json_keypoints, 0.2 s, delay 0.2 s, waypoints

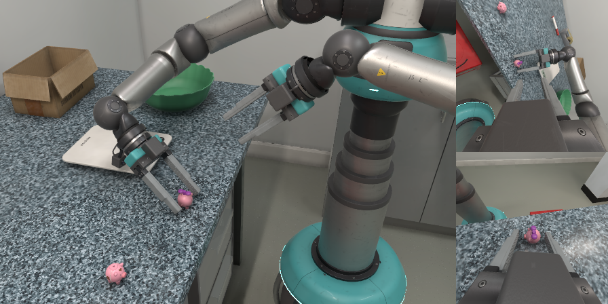R 299 -361 778, 21 74 -64, 96 -28 -1, 56. L 284 -255 956, -5 -73 -69, -29 -65 71, 39. Camera 932 -99 1350, -80 -22 -56, -26 97 0
{"right": {"points": [273.3, -449.6, 855.4, 262.4, -350.7, 778.5, 335.1, -372.1, 777.9]}, "left": {"points": [289.6, -168.0, 1038.2, 275.3, -274.3, 976.9, 292.6, -236.1, 935.1]}}

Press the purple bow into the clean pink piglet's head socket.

{"right": {"points": [276.0, -459.0, 875.8, 265.1, -360.2, 798.6, 337.7, -381.8, 797.9]}, "left": {"points": [288.7, -168.7, 1037.9, 274.2, -274.8, 976.2, 292.1, -236.5, 934.7]}}
